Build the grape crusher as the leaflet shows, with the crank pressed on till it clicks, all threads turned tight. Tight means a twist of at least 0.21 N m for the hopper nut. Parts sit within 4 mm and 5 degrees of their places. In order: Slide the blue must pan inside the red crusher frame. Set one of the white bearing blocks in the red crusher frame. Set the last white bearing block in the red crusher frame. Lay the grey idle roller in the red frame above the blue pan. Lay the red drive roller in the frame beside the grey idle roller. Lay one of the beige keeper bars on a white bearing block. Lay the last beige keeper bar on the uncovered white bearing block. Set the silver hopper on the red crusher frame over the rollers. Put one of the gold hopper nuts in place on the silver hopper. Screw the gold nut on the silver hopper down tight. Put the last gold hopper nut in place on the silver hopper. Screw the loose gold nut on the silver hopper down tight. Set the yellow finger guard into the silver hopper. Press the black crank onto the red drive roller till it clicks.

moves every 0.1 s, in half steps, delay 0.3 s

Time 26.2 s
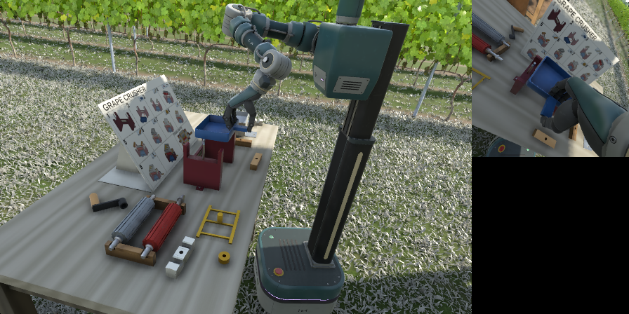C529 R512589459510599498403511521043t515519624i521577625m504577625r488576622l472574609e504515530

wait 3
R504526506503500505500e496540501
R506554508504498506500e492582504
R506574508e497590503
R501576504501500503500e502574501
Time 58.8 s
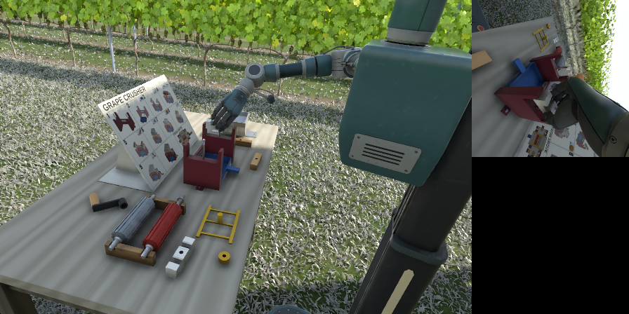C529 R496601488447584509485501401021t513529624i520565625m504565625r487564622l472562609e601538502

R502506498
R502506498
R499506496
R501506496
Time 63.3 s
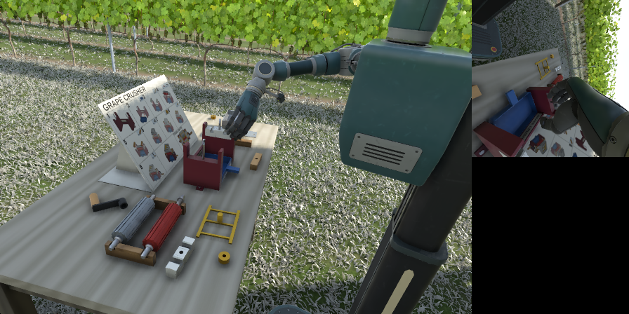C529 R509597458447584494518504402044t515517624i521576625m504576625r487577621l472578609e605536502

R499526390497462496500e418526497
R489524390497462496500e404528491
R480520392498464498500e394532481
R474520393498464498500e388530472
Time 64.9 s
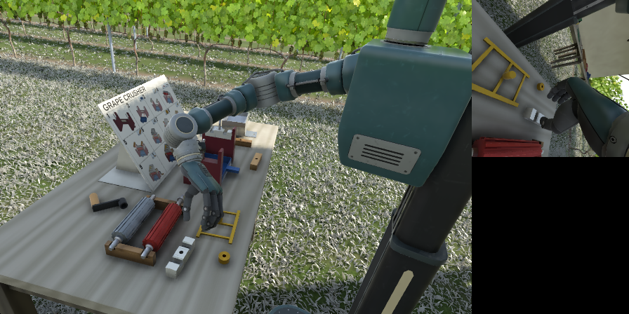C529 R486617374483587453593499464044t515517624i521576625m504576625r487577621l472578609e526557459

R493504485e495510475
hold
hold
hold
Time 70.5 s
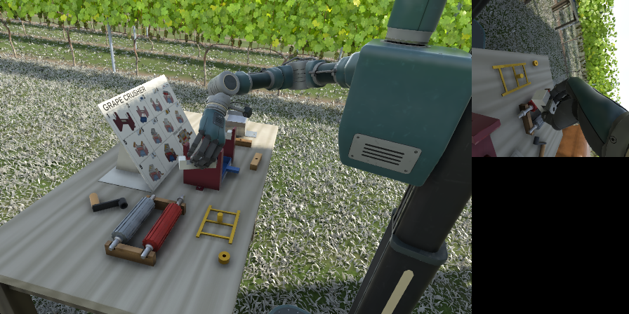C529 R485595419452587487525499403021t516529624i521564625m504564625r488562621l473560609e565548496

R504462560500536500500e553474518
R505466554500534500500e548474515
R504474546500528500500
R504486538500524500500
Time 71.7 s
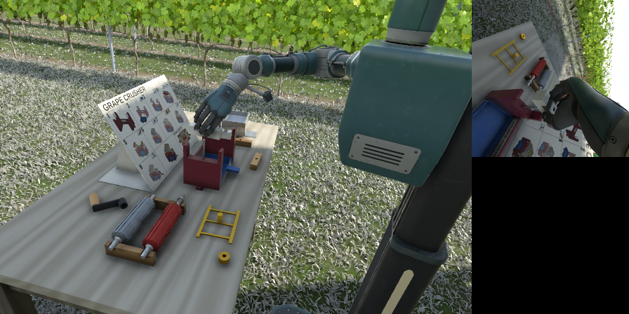C529 R487586443451587510479500402021t515529624i521564625m504564625r487563622l473560609e584539502

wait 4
R499498496
hold
R501498496
R501498496
hold
hold
R500502498501494504500
R500504498501490506500
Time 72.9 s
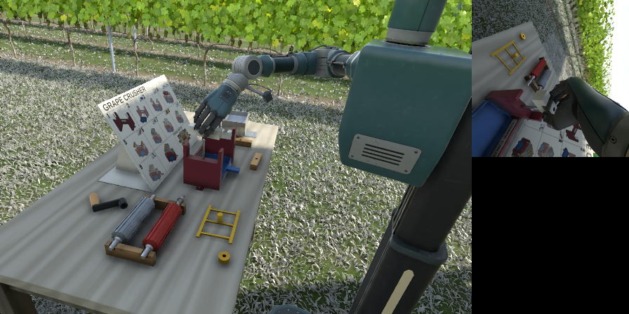C529 R487586442451587510479500402021t515529624i521564625m504564625r487563622l473560609e583539502

R500508498501492504500
R499510496502496502500
R501512496
R501510496
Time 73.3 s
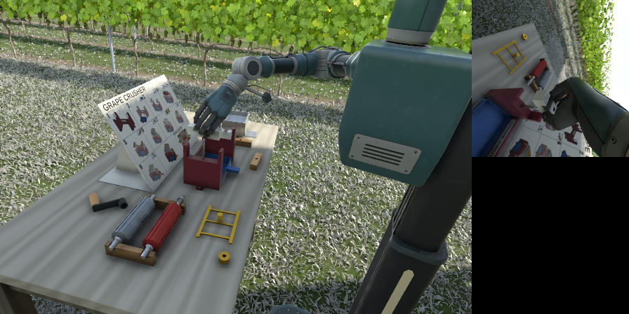C529 R486587442448585508484500401021t515529624i521564625m504564625r487563622l473560609e584540502

R502510498
R502510498
R502512498
R502510498
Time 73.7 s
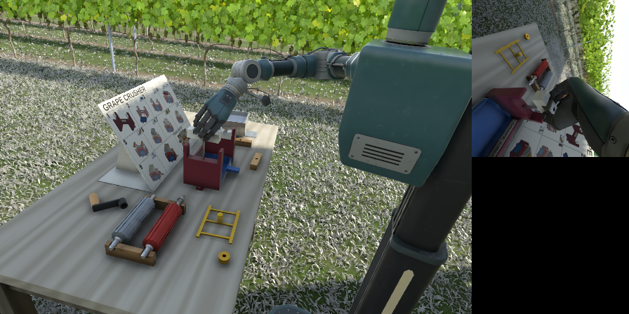C529 R486589442448585508485500401021t515529624i521564625m504564625r487563622l473560609e583541502

R502510498
R499510496
R499510496
R501510496
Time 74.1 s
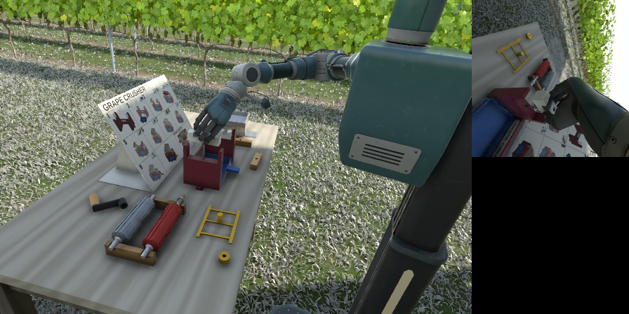C529 R486592442448585508485500401021t515529624i521564625m504564625r487563622l473560609e583542501

R502510498
R502512498
R501512496
R501510496
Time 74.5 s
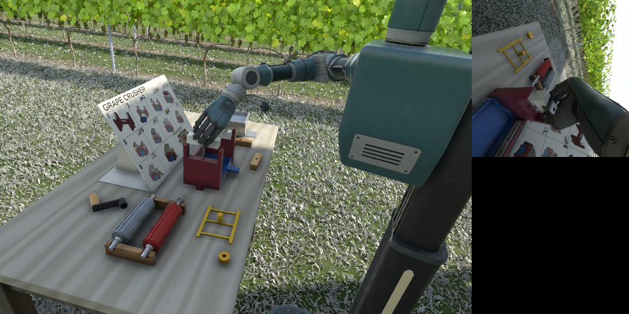C529 R486594442448585508485500401021t515529624i521564625m504564625r487563622l473560609e583543501

R502510498
R502510498
R502510498
R501510496
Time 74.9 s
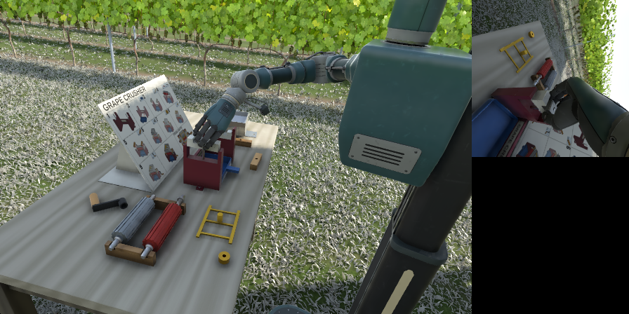C529 R486597442448585508485500401021t515529624i521564625m504564625r487563622l473560609e583544501

R501510496
R502510498
R502510498
R502510498e500498500
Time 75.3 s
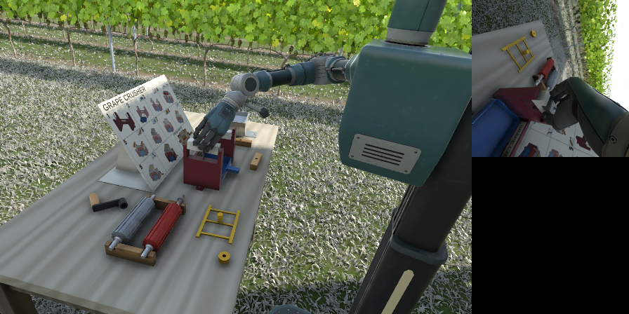C529 R486599442448585508485500401021t515529624i521564625m504564625r487563622l473560609e583545501

R501512496
R501510496
R501510496
R502510498
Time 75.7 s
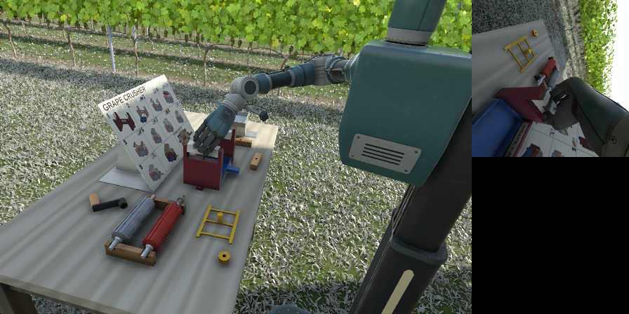C529 R486602442448585508485500401021t515529624i521564625m504564625r487563622l473560609e583546501

R502512498t499520494m500493497
R502512498
R501510496
R502508498
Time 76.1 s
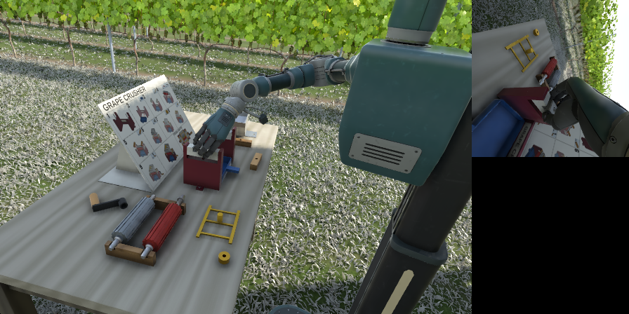C529 R486604442448585508485500401021t515528624i521564625m504564625r487563622l473560609e583547500

R502504498
hold
hold
R501500496t500511497i500494498m500497499r501498499
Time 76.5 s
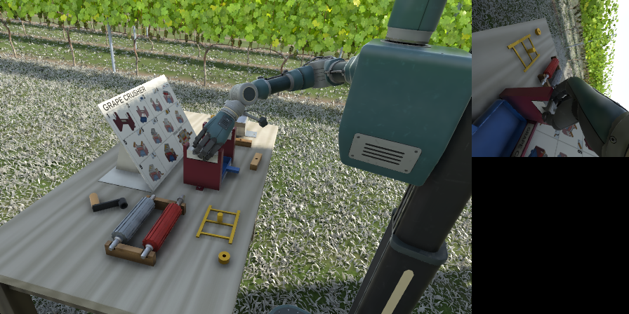C529 R486606442448585508485500401021t514528624i521563625m504564625r487563622l473560609e583548500

Rt501500500i500499500m500499500r500499500
R502500498t500499500i500501500m500501500r500501500l500501500
R500498498t500499500i500502500m500502500r500502500l500502500
R500496498t499499500i500502500m500503500r500503500l500503500
R502492498t499498500i500503500m500503500r500503500l500504500
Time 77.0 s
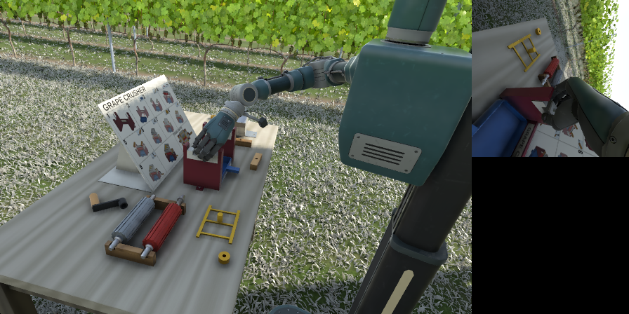C529 R486607442448585508485500401024t515525624i521564625m503564625r487563622l473560609e583548500

R507468496t500493500i500508500m500508500r500510500l500512500
R515440495t500488500i500513500m500513500r500515500l499517500
R527418492500504500500t501488500i500514500m500514500r500515500l500515500
R541412489498508498500l501509500
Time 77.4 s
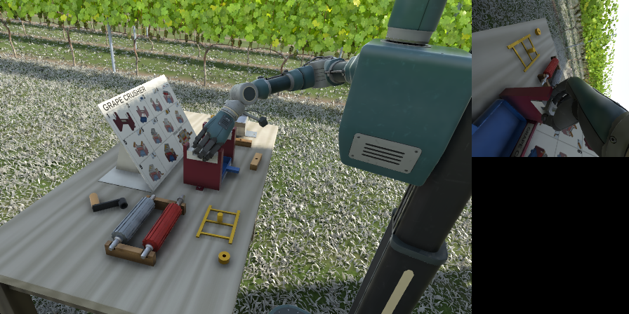C529 R487604442448585508485500401031t514523624i521569625m503569625r487568622l473567609e583547500

R567430486493520495500l501506500
R585458484491530494500m501501500l500504500
R578484480490536492500
R556498474490536492500
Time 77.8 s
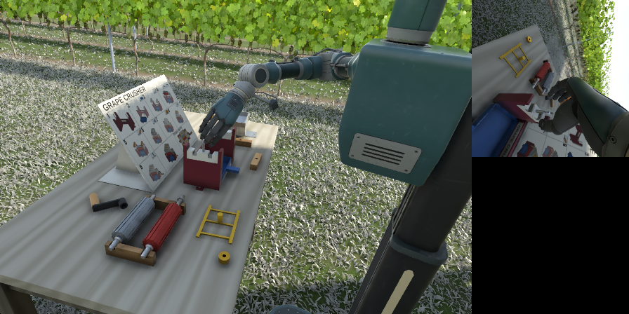C529 R496587441450586510478498403057t515511624i521583625m503583625r487583622l473583610e592540502

R528508468490536490500e508502500
R509514463490536490500e480512500
R492520461490538490500
R483524459488538490500
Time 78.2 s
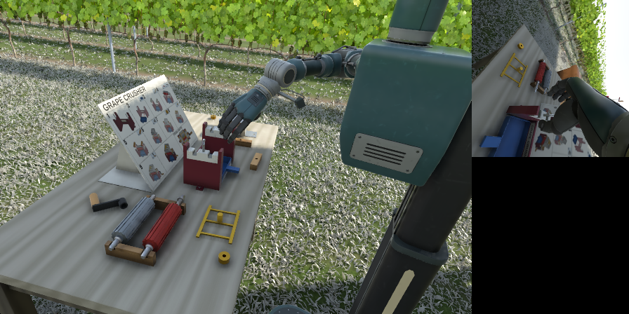C529 R509586437458590516453493412057t515511624i521583625m504583625r487583622l472585609e601538502

R474526454488536490500
R471532451488536490500
R469540447490536490500
R464546444490536490500
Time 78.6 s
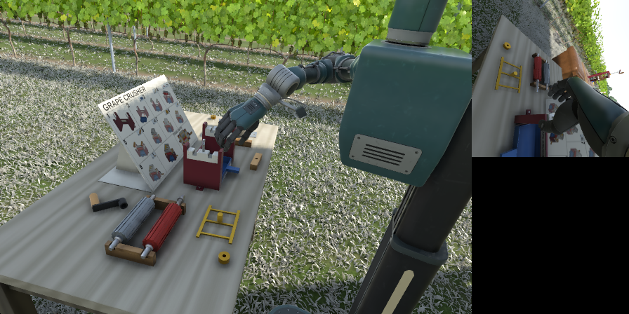C529 R506591428470594517431491428057t515511624i521583625m504583625r487583622l472585609e589546501

R458556437488536490500
R453562432488536490500
R443558430486536493500
R429546435487536497500e425558426
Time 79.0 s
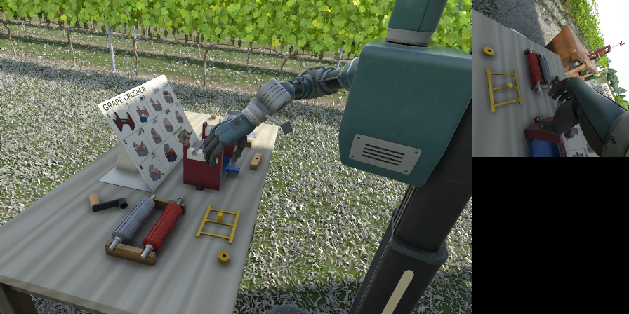C529 R498601417482597516414492450057t515511624i521583625m504583625r487583622l472585609e570561493

R416534442488536500500
R407524446489536504500
R402514451489536506500
R401506455491536508500
